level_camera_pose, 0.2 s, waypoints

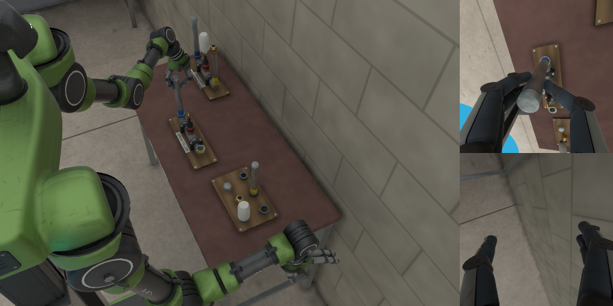R 233 1182 507, 54 83 14, 80 -56 24, 126, tips 0 -75 146, 12 74 147, -12 74 147. L -240 1145 1308, -19 98 -2, 97 19 15, 17, tips 0 18 145, 12 -16 146, -12 -15 146. Base. Camera 2129, -1 78 63, 100 1 0
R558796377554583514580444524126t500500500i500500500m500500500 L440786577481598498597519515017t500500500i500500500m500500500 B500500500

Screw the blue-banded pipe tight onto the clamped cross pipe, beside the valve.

R558795377554583514579444524126 L440786577484598509584518450001t500475488i500519492m500518492
